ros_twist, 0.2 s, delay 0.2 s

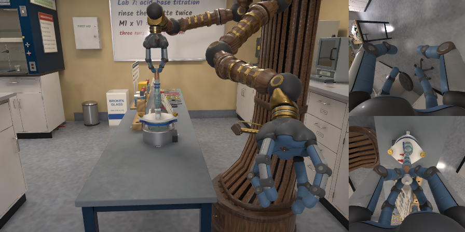R 654 130 396, 0 0 -100, 72 -70 0, 21, tips 0 -20 178, 20 0 179, 0 20 178, -20 0 179. L 440 1034 218, 30 68 -67, 54 -70 -46, 70, tips 0 45 179, 45 0 179, 0 -45 179, -45 0 179. Base. Camera 707 1437 522, -11 -95 -28, -99 11 -1

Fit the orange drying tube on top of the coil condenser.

right_twist: {linear: {x: -0.001, y: -0.001, z: -0.027}, angular: {x: 0.00, y: 0.00, z: 0.00}}
right_gripper: {position: 0.006}
right_thumb: {thumb_x: 0.000, thumb_y: 0.000, thumb_z: 0.000}
right_index: {index_x: 0.000, index_y: 0.000, index_z: 0.000}
right_middle: {middle_x: 0.000, middle_y: 0.000, middle_z: 0.000}
right_ring: {ring_x: 0.000, ring_y: 0.000, ring_z: 0.000}
left_twist: {linear: {x: 0.000, y: 0.000, z: 0.000}, angular: {x: 0.00, y: 0.00, z: 0.00}}
left_gripper: {position: 0.070}
left_thumb: {thumb_x: 0.000, thumb_y: 0.000, thumb_z: 0.000}
left_index: {index_x: 0.000, index_y: 0.000, index_z: 0.000}
left_middle: {middle_x: 0.000, middle_y: 0.000, middle_z: 0.000}
left_ring: {ring_x: 0.000, ring_y: 0.000, ring_z: 0.000}
cmd_vel: {linear: {x: 0.000, y: 0.000}, angular: {z: 0.00}}
